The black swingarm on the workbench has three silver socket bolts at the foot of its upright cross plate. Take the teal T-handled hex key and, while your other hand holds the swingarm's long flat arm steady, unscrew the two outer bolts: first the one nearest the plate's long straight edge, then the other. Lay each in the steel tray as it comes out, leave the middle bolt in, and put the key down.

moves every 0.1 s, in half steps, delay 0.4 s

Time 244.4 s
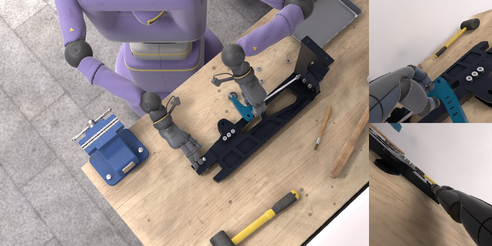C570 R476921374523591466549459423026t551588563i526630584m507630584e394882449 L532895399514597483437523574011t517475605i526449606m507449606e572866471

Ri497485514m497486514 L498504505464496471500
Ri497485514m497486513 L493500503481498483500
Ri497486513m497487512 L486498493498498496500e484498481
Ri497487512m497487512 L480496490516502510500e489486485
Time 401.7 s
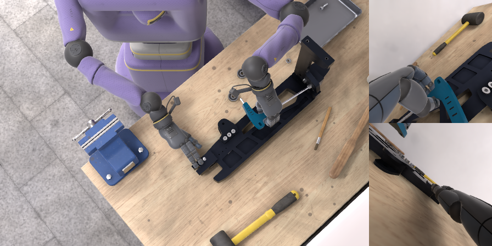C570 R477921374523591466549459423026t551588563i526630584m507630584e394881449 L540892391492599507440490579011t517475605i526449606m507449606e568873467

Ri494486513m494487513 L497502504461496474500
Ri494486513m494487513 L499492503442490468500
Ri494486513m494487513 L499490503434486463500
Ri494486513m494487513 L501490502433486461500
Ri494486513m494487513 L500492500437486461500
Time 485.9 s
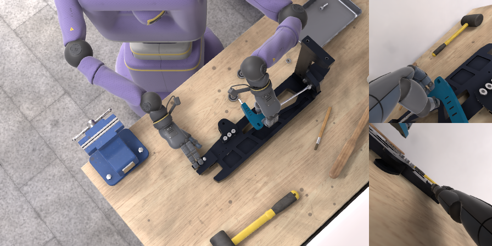C570 R477921374523591466549459423026t551588563i526630584m507630584e394881449 L538892390492599506440490579011t517475605i526449606m507449606e567875466

Ri493486513m493487513 L506482508
Ri493486513m493487513 L500494504
Ri493486513m493487513 L500496504
Ri493486513m493487513 L501494506
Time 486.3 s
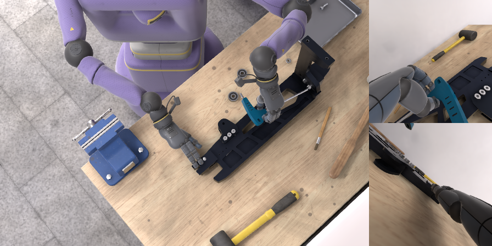C570 R477921374523591466549459423026t551588563i526630584m507630584e394881449 L540883393474596495445489583011t517475605i526449606m507449606e573874473

Ri493486513m493487513 L501490506
Ri493486513m493487513 L501488506
Ri493486513m493487513 L501488506
Ri493486513m493487513 L499492503
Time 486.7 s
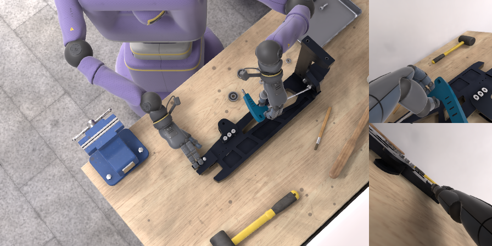C570 R477921374523591466549459423026t551588563i526630584m507630584e394881449 L540882393473596495445489583011t517475605i526449606m507449606e573874474

Ri493486513m493487513 L497498499503500496500
Ri493486513m493487513 L497508493507496492500
Ri493486513m493487513 L497520488510494489500
Ri493486513m493487513 L497530484513492485500
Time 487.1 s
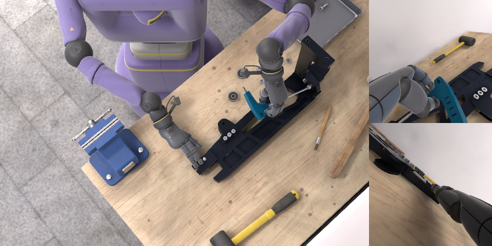C570 R477921374523591466549459423026t551588563i526630584m507630584e394881449 L540880394473596495445489583011t517475605i526449606m507449606e574873474

Ri493486513m493486513 L501532484514490482500
Ri493486513m493486513 L499532489512494483500
Ri493486513m493486513 L496530500507500483500
Ri493486513m493487513 L494524505505504487500
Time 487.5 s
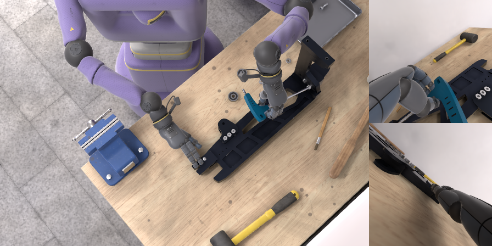C570 R477921374523591466549459423026t551588563i526630584m507630584e394881449 L540885392480598500441488580011t517475605i526449606m507449606e570873470

Ri493486513m493487512 L496510506
Ri493486513m493487512
Ri493486513m493487512
Ri493486513m493487512
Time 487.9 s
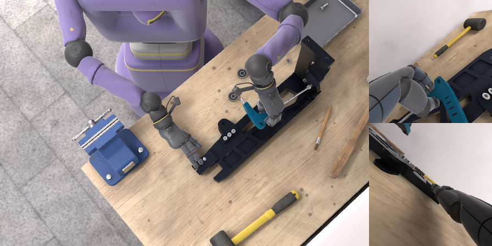C570 R477921374523591466549459423026t551588563i526629585m507629585e394881449 L540891391491599506439490579011t517475605i526449606m507449606e568875466

Ri493487513m493487512 L498502505496500495500
Ri493487513m493487512 L494510507485500487500
Ri493487513m493488512 L494510510469498477500
Ri493487513m493487512 L497500508452494470500
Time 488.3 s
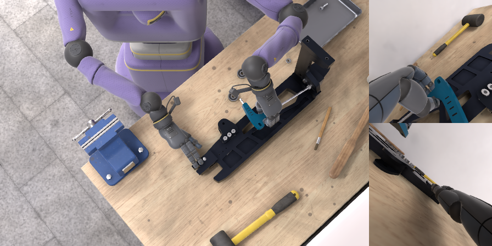C570 R477921374523591466549459423026t551588563i526629585m507629585e394881449 L539892391492599506439490579011t517475605i526449606m507449606e568875466

Ri493486513m493487513 L500490504439488465500
Ri493486513m493487513 L501490502433486461500
Ri493486513m493487513 L501492502433484461500e505520511
Ri493486513m493487513 L501494502438484463500
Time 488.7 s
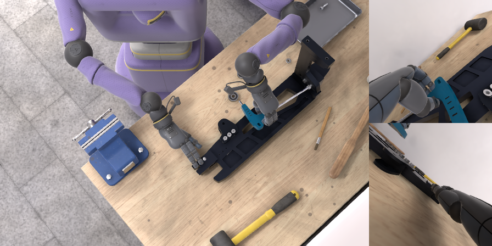C570 R477921374523591466549459423026t551588563i526630585m507630585e394881449 L539893391507599485438516577011t517475605i526449606m507449606e571877471

Ri493486513m493487513 L500494500447486468500
Ri493486513m493487513 L498498501461490474500
Ri493486513m493487513 L496500502479494483500
Ri493486513m493487513 L496504500499498494500
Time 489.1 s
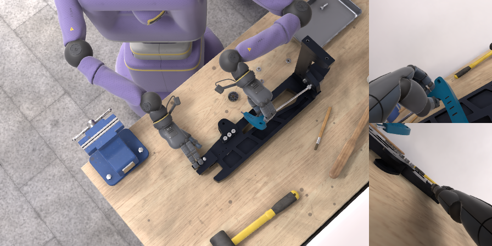C570 R477921374523591466549459423026t551588563i526630585m507630585e394881449 L540891390538571441443568546011t517475605i526449606m507449606e572882473

Ri493486513m493487513 L494506496509498500500
Ri493486513m493487513 L493502494509500500500
Ri493486513m493487512 L491498495
Ri493486513m493487513 L492494497499502503500
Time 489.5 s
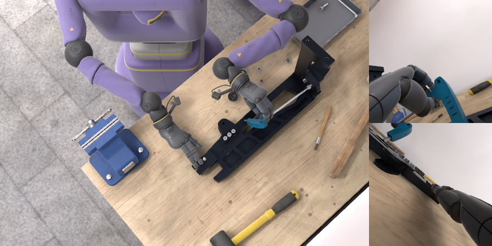C570 R477921374523591466549459423026t551588563i526630585m507630585e394881449 L540891390547560435449578535011t517475605i526449606m507449606e570885472

Ri493486513m493487512 L490492498504504509500
Ri493486513m493487512 L487494500524508517500
Ri493487513m493487512 L486496502542514527500
Ri493487513m493487512 L485496505555520536500
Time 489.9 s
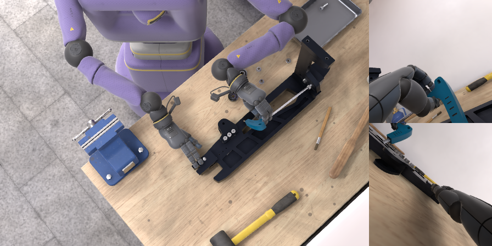C570 R477921374523591466549459423026t551588563i526630585m507630585e394881449 L539892389545563437448576538011t517475605i526449606m507449606e569885470

Ri493487513m493488512 L486496509564524541500e507466501
Ri493487513m493487512 L487494510567526543500e503464496
Ri493486513m493487512 L489492514568526545500
Ri493486513m493487512 L493488512556522538500
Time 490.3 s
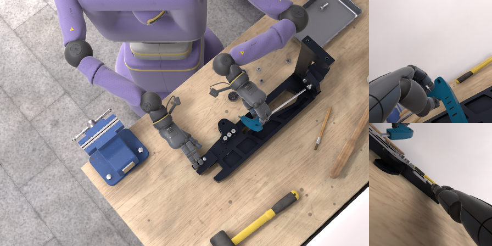C570 R477921374523591466549459423026t551588563i526630585m507630585e394881449 L535892390523588458440547565011t517475605i526449606m507449606e570882471

Ri493487513m493487512 L501486511536514529500
Ri493487513m493488512 L513478505514506524500
Ri493487513m493488512 L525468501497496521500
Ri493487513m493487512 L529464500489492519500
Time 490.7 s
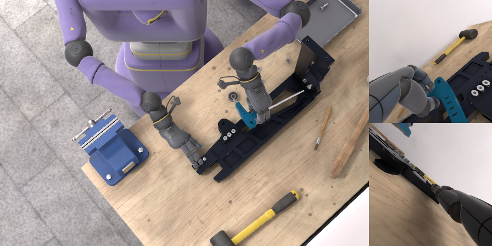C570 R477921374523591466549459423026t551588563i526630585m507630585e394881449 L533891393494600496446500584011t517475605i526449606m507449606e570876469

Ri493486513m493487512 L524466500488492517500
Ri493486513m493487512 L516478501493494512500
Ri493487513m493487512 L508490503
Ri493487513m493488512 L502496504
